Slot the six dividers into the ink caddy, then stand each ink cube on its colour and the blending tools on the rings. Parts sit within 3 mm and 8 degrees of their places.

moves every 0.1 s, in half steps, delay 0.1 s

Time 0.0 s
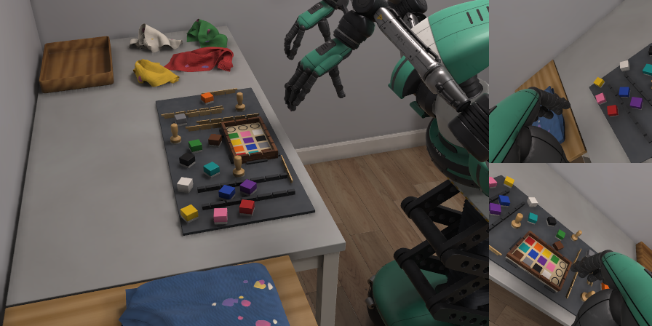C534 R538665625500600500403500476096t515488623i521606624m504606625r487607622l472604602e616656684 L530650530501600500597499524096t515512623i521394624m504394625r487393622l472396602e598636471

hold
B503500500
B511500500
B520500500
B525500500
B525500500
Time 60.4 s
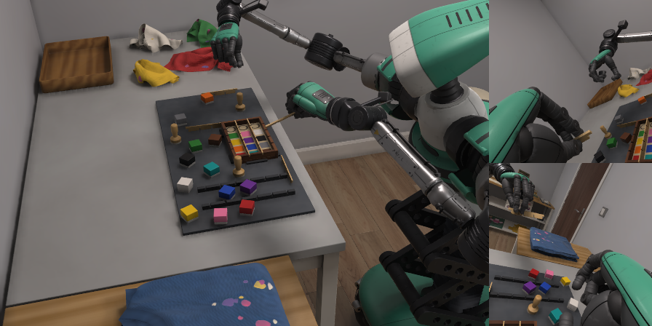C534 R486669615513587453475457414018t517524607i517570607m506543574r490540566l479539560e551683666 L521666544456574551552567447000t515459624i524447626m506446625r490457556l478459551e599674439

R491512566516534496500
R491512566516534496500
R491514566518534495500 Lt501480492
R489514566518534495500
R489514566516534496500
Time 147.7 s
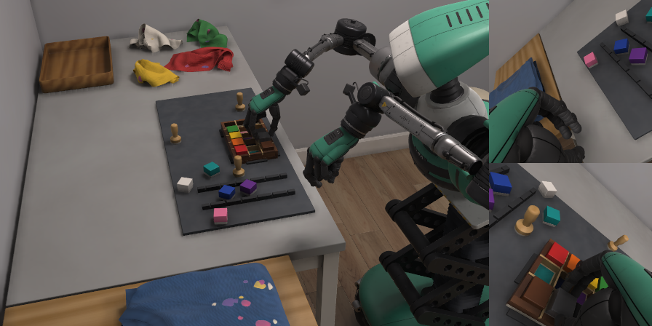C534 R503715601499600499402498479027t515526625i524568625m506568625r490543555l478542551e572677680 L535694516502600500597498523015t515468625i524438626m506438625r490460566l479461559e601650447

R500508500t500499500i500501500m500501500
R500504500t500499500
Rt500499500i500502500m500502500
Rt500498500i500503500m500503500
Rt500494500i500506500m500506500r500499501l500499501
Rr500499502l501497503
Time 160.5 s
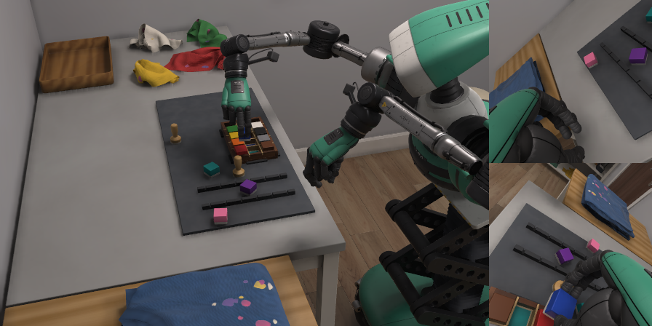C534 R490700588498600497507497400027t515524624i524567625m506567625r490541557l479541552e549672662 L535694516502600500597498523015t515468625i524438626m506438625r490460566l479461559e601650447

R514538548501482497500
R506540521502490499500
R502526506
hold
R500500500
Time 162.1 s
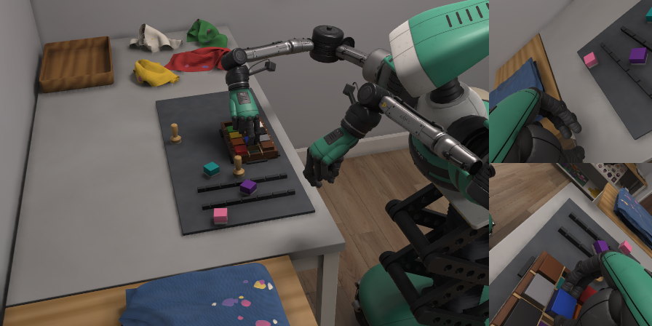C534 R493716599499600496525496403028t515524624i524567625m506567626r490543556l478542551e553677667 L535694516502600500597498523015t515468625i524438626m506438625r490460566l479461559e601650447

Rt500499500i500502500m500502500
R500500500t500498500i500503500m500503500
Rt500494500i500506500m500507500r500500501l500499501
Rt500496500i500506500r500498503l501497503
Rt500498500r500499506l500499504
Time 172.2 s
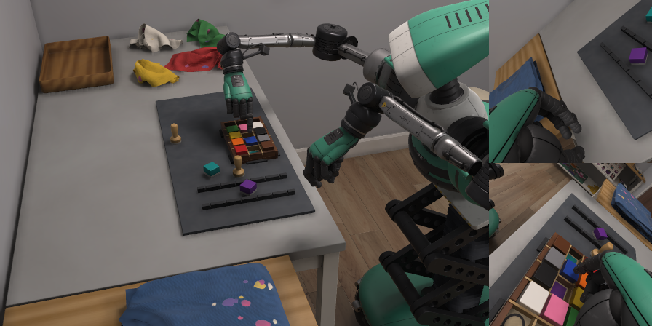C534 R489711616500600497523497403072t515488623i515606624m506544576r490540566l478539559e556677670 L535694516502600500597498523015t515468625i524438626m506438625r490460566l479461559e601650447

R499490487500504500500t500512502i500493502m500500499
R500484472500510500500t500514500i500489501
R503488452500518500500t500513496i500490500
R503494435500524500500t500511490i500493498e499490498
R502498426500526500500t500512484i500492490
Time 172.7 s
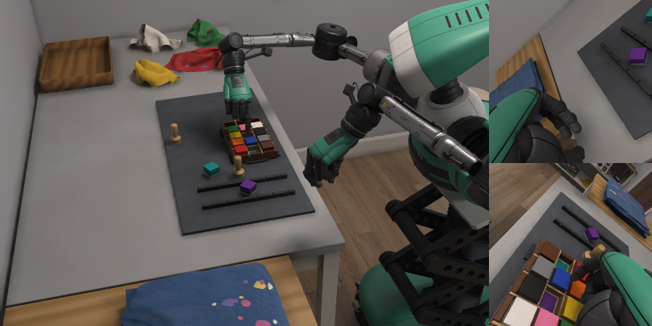C534 R490709609500600497514497401046t516506622i515591626m506543574r490540566l478539559e556676669 L535694516502600500597498523015t515468625i524438626m506438625r490460566l479461559e601650447

R503498424501528502500t500510486i500489482
R504502421500528500500t500505492i501490484
R501500420498530501500t500501498i500500501
R501500420498530501500t500505498i500498501m500500498r500500498l500500499
R502498422501528502500t500501500i500501499m501500500r500499500l501500500e485486482
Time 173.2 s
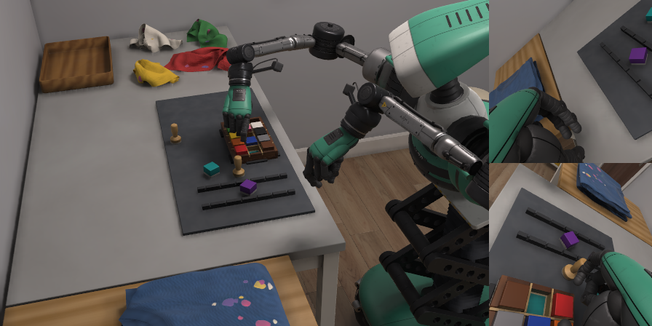C534 R490709588500600497487497401030t516516607i515580613m506544574r490540566l478539559e553674667 L535694516502600500597498523015t515468625i524438626m506438625r490460566l479461559e601650447

R502498422501528502500t500503499i500496495m500500499r500500499e480478476
R504498421498530501500t500504500i500495497m500500497r500501498l500500498e478478472
R503500419498530501500t500506499i501493497r500500497l500500497e478482470
R502500422500530500500i501493497m500500497r500500497e475476463
R504506426500528500500t500495500i500503499m500500503r500500502l500500502e473478457
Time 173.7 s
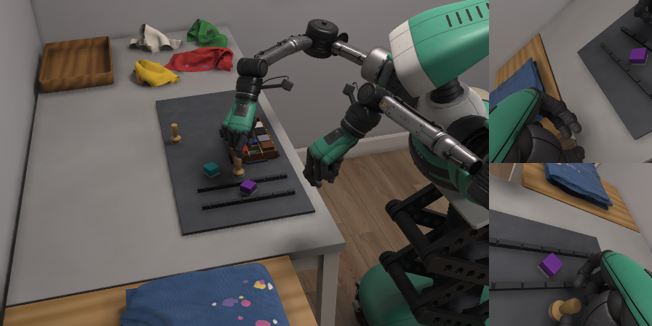C534 R490709567499600498462498408019t516523606i517572607m506544571r490540563l479539557e547670660 L535694516502600500597498523015t515468625i524438626m506438625r490460566l479461559e601650447

R501510429498526501500m500500504r500500502l500500502e475480458
R500518438499522503500r500500502
R502526450501518502500r500500502l500500501
R503530469500512500500
R501532485
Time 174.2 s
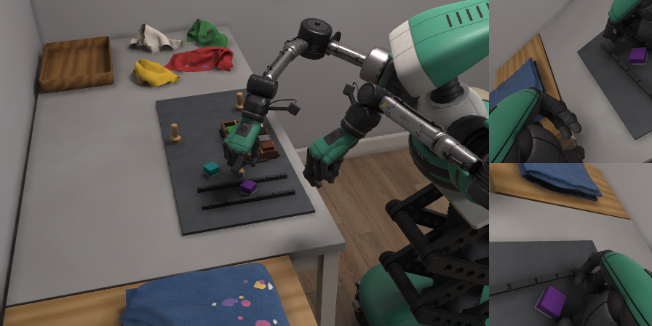C534 R491714551499600498444498417027t516518606i516576607m506544574r490540566l478539559e541665649 L535694516502600500597498523015t515468625i524438626m506438625r490460566l479461559e601650447

R500522496
hold
hold
R500506500
R500514500
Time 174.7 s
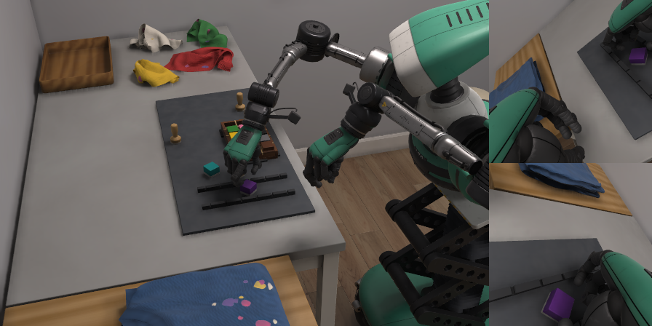C534 R491717550499600498443498418027t516518606i516576607m506544574r490540566l478539559e540666647 L535694516502600500597498523015t515468625i524438626m506438625r490460566l479461559e601650447

R500520500
R500518500
R500514500
R500508500
R500504500
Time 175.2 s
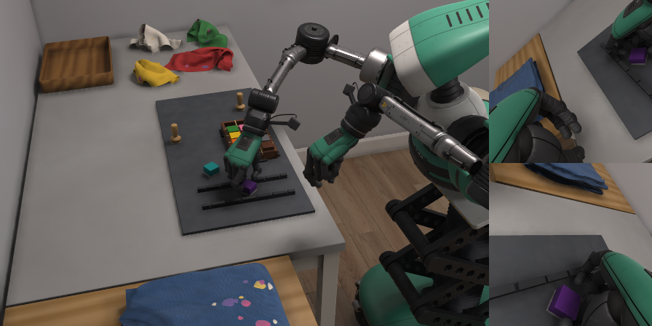C534 R491722550499600498443498418027t516518606i516576607m506544574r490540566l478539559e539668647 L535694516502600500597498523015t515468625i524438626m506438625r490460566l479461559e601650447

hold
hold
Rt500505500i500496501
hold
Rt501504500i501495500
Rt501502500i501495500
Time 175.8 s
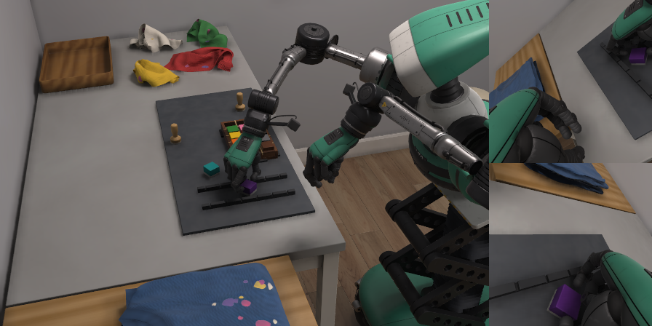C534 R491722550499600498443498418022t516521606i516573608m506544574r490540566l478539559e539668647 L535694516502600500597498523015t515468625i524438626m506438625r490460566l479461559e601650447

Ri501495500
Rt500501500i500495500
Rt500503500i500495500
Rt500500499i500499499
Rt500503499i500497498m500500498r500500498l501500499
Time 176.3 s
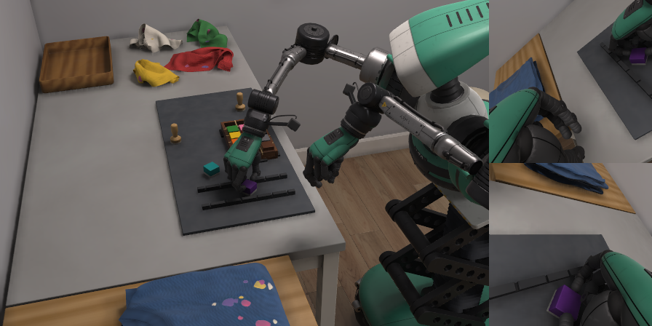C534 R491722550499600498443498418017t517523607i517567608m506544574r490540566l478539559e539668647 L535694516502600500597498523015t515468625i524438626m506438625r490460566l479461559e601650447

Rt500505498i501495497m500500497r500500497l501500497
Rm500500497r500500497
Rt500506499i501493498m500500497r500500497l501500497
Rm500500497r500500497
Rm500500497r500500497l500500498
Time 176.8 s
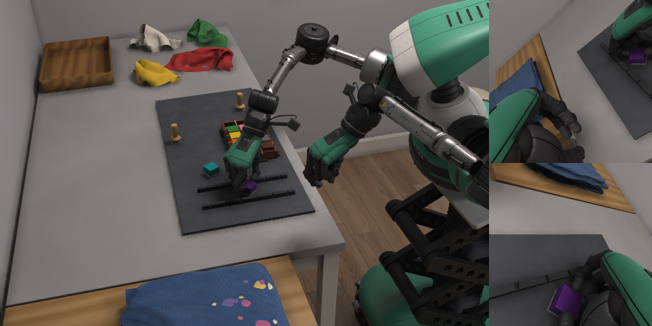C534 R491722550499600498443498418016t517525607i517567608m506544570r490540562l479539556e539668647 L535694516502600500597498523015t515468625i524438626m506438625r490460566l479461559e601650447

Rm500500497r500500497l500500498
R501490502
R501468502500502500500t500505497m500500497r500501497l500501498e505484502
R501442513498506501500e513474510
R503424529500510500500m500500497l500501498
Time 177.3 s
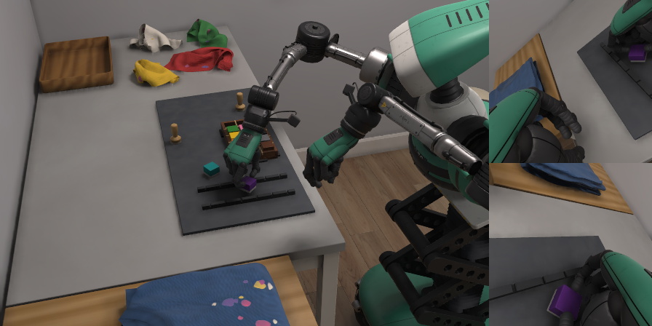C534 R491718550499600498442498418016t517525607i517567608m506544566r490540558l479540553e540667648 L535694516502600500597498523015t515468625i524438626m506438625r490460566l479461559e601650447

R502426555500518500500m500501498r499501499
R503444580500528500500
R501470598500536500500
R501488603500538500500r500501499l500501499e552508563
R502496604502538499500e553514561
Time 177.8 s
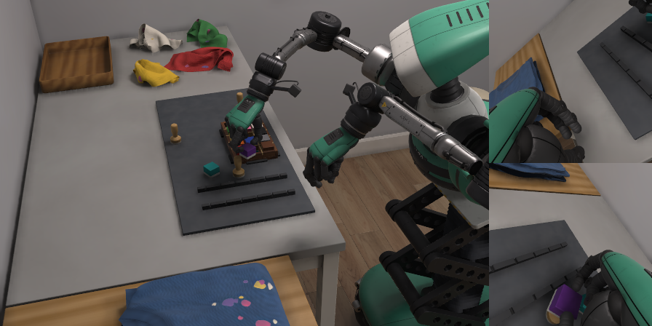C534 R491704569498600497425497434016t517525607i517567608m506545563r490541557l478541551e549664659 L535694516502600500597498523015t515468625i524438626m506438625r490460566l479461559e601650447

R502498604501538497500e554520556
R502498604502538499500
R504502604502538499500
R502506600500536500500
R502518594500534500500
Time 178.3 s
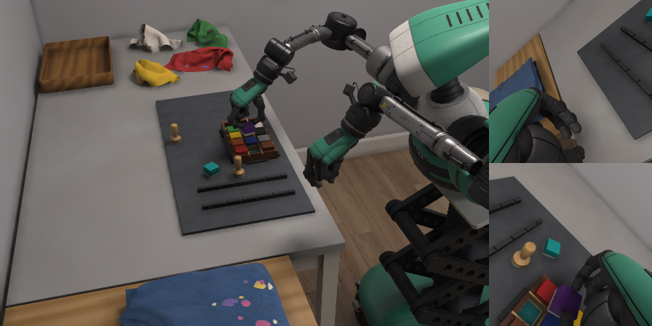C534 R491704594498600498408498460016t517525607i517567608m506545563r490542556l478542550e563670673 L535694516502600500597498523015t515468625i524438626m506438625r490460566l479461559e601650447

R501530570502526499500
R502540538502514499500
R500536511
R499518503
R500502500502500499500
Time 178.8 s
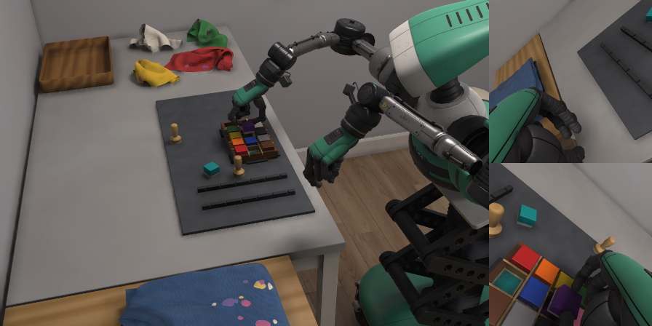C534 R491712609498600498402498478016t517525607i517567608m506545563r490542556l478542550e571677679 L535694516502600500597498523015t515468625i524438626m506438625r490460566l479461559e601650447

hold
hold
R500508500
R500514500497498499500
R500518500
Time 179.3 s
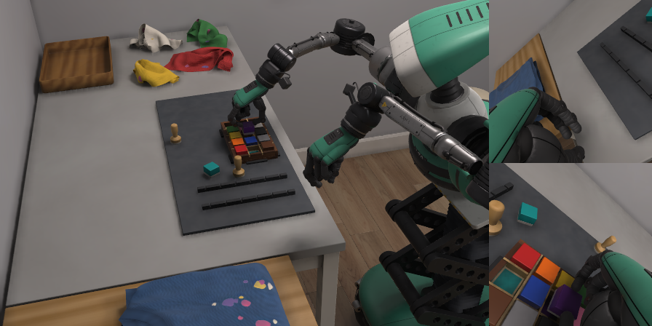C534 R491713609498600499402498478016t517525607i517567608m506545563r490542556l478542550e571677679 L535694516502600500597498523015t515468625i524438626m506438625r490460566l479461559e601650447

R500516500
R500514500
R500512500t500504499i501494498r500501500
R500510500t500501499i500498499
R502508499t500499500i500501500r500499500
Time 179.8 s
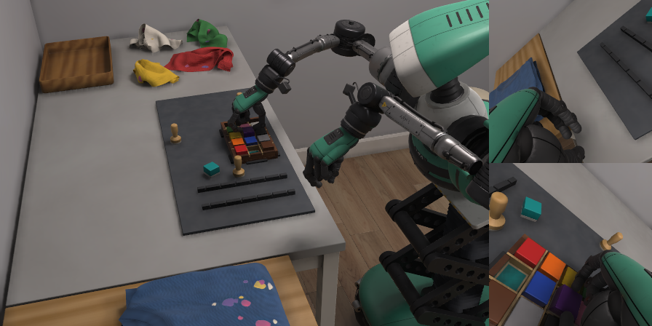C534 R491717609499600498403499478016t517525607i517567608m506545563r490543556l478542550e571678679 L535694516502600500597498523015t515468625i524438626m506438625r490460566l479461559e601650447

Rt500498500r500499500
Rt500497500i500502500
Rt499497500i499504500m500500501r500500501l500500501
Rt499494500i499508499m500499505r500500503l501497503
Rm500500506r500499503l500499504
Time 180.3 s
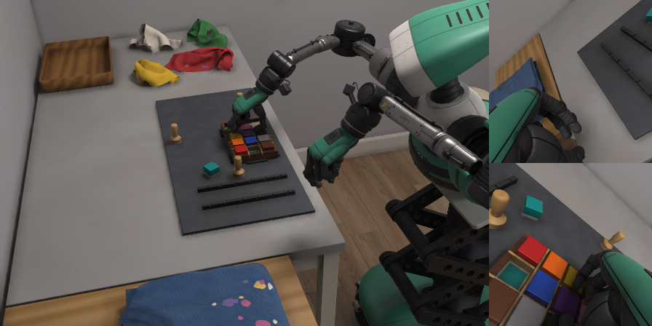C534 R491718609499600498403498477021t516521607i517571608m506545564r490542557l478542551e571678680 L535694516502600500597498523015t515468625i524438626m506438625r490460566l479461559e601650447

Rm500500506r500499507l501498504
R500496500m500500506r500499505l501499505
R496482495500498500500r500500504
R490468485500494500500r500500502l500500503
R474472461500486500500m500500501r500500502e465470477
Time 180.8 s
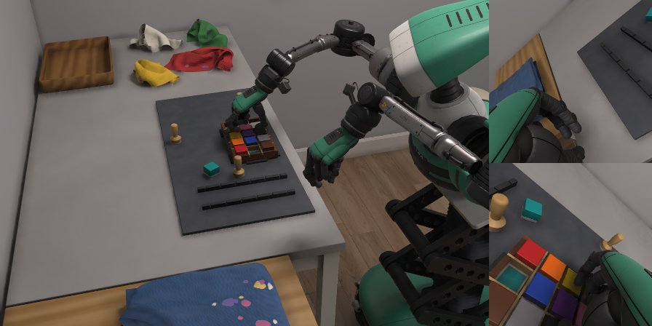C534 R491716608499600498403499477028t516517607i516576607m506544573r490541564l479539558e571678679 L535694516502600500597498523015t515468625i524438626m506438625r490460566l479461559e601650447

R457486437500478500500e447458463
R446496420501472502500m500500501l500500501
R443500415501468502500
R443498413501468502500
R443500415501468502500
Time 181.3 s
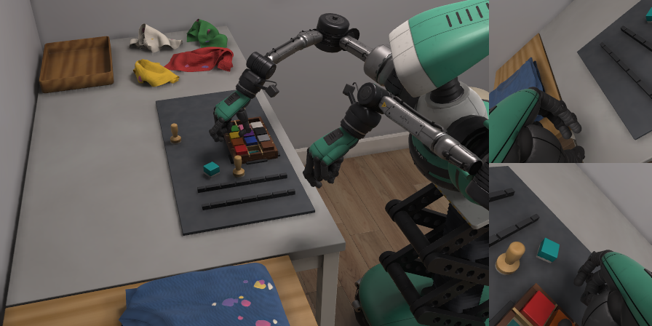C534 R479713590499600498411499455028t516517607i516576607m506544574r490540566l478539559e557669669 L535694516502600500597498523015t515468625i524438626m506438625r490460566l479461559e601650447

R445500418499470503500
R450506427499474503500
R465518449499482503500
R483528472498490501500e481502473
R494520490498496501500e495504493
